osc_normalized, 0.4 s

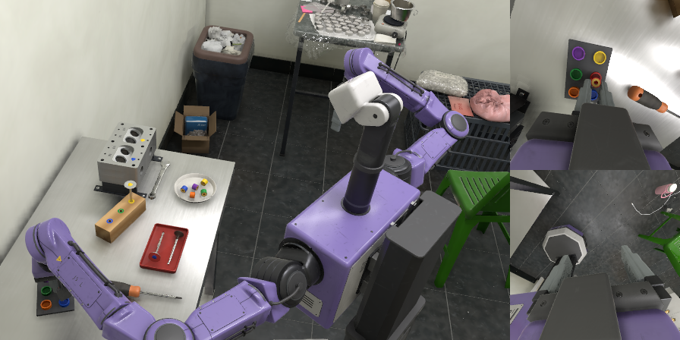R 332 -423 135, 0 0 -100, 0 -100 0, 94. L 481 525 45, 17 -12 -98, -56 -83 0, 17. Camera -304 906 1140, 44 -61 -66, -76 -65 10

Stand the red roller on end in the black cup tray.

[0.000, 0.000, 0.000, 0.000, 0.000, 0.000, -1.00, 0.014, -0.009, -0.055, 0.000, 0.000, -0.007, 0.73]
